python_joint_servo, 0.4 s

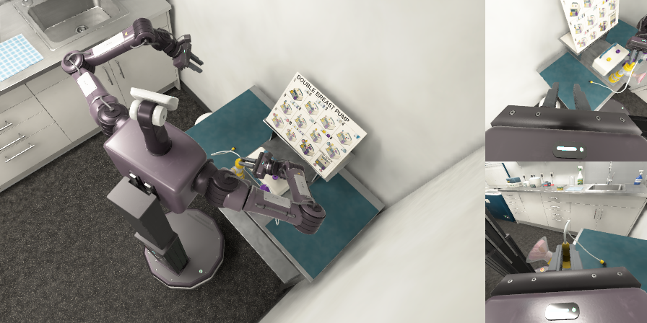R joints 65 74 -102 105 -31 51 -155, 348 -157 221, -17 92 -34, 98 19 1, 13. L joints 82 72 -61 114 -67 14 -105, 522 192 457, 41 -56 -72, -87 -48 -12, 29. Torso joints 926. Base. Camera -254 -427 1553, 40 18 -90, 53 -84 7
right.servo_j([1.133, 1.292, -1.783, 1.834, -0.539, 0.893, -2.706])
right.gripper.move(0.013)
left.servo_j([1.429, 1.252, -1.057, 1.992, -1.167, 0.238, -1.835])
left.gripper.move(0.029)
torso.move(0.926)
base.move(0.000, 0.000, 0.000)

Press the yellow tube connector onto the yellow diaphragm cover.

right.servo_j([1.133, 1.290, -1.782, 1.829, -0.540, 0.897, -2.706])
right.gripper.move(0.007)
left.servo_j([1.427, 1.253, -1.057, 1.993, -1.165, 0.237, -1.835])
